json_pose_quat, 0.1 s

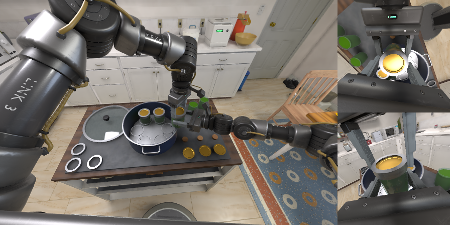R 538 -27 214, 35 91 -21, 93 -36 0, 69. L 538 -27 258, 1 0 -100, -81 58 0, 72. Camera 130 3 684, 68 3 -73, 4 -100 0
{"right": {"position": [0.538, -0.027, 0.214], "rotation": [0.357, -0.640, -0.442, -0.518], "gripper": 0.069}, "left": {"position": [0.538, -0.027, 0.258], "rotation": [0.003, -0.458, 0.889, 0.001], "gripper": 0.072}}

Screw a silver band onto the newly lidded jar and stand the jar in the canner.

{"right": {"position": [0.538, -0.027, 0.216], "rotation": [0.398, -0.601, -0.493, -0.486], "gripper": 0.059}, "left": {"position": [0.537, -0.027, 0.258], "rotation": [-0.001, -0.221, 0.975, 0.002], "gripper": 0.063}}
